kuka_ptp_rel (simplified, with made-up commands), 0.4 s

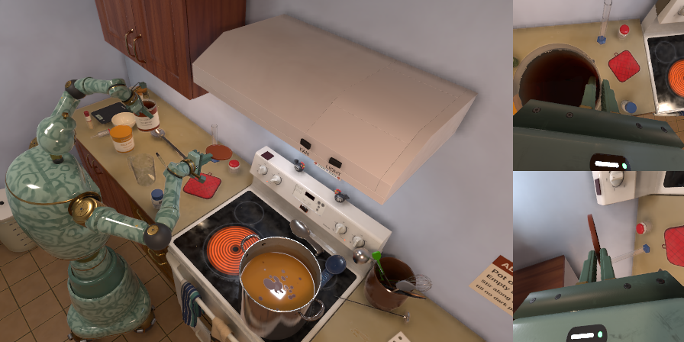R joints 122 70 -105 122 53 -51 -9, 577 -280 360, 95 19 -26, -26 -4 -97, 9. L joints 128 31 -86 98 -121 107 18, 509 99 409, 55 -11 -83, -29 -96 -6, 11. Torso joints 370. Base. Camera -81 -1213 1375, 52 50 -69, 74 -67 7

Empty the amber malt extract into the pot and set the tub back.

R: PTP_REL {A1 0.08, A2 -0.13, A3 0.05, A4 0.18, A5 0.04, A6 -0.34, A7 0.25}
R: GRIP(0.0)
L: PTP_REL {A1 0.02, A2 0.30, A3 0.06, A4 0.26, A5 0.04, A6 0.00, A7 0.00}
L: GRIP(0.0)
SET_base({forward -27.1, left -76.6, turn_left 0.81})
